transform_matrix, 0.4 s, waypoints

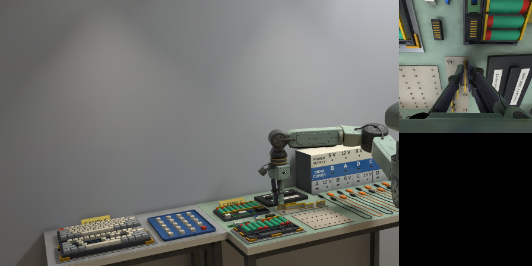R 742 70 846, 0 0 -100, 97 -25 0, 8. Camera -548 1328 1453, 81 -56 -18, -58 -82 -6
matrix: 0.251 0.968 0.001 0.742 0.968 -0.251 0.003 0.070 0.003 0.000 -1.000 0.846; gripper: 0.008

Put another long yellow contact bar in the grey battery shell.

matrix: 0.252 0.968 0.005 0.742 0.968 -0.252 -0.001 0.070 0.000 0.005 -1.000 0.838; gripper: 0.009
